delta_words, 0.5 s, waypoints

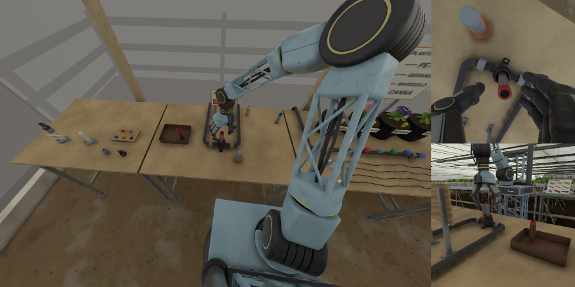R 40 683 571, -6 100 -2, -96 -6 -27, 75, tips 0 -50 176, 30 48 178, 0 48 178, -30 47 178. Camera 817, 0 81 59, 100 0 0

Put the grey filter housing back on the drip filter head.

R right 7 up 55 near 12 tipaway 1 ccw 4 tipright 3 open 1t500499500i500500500m500500500r500500500
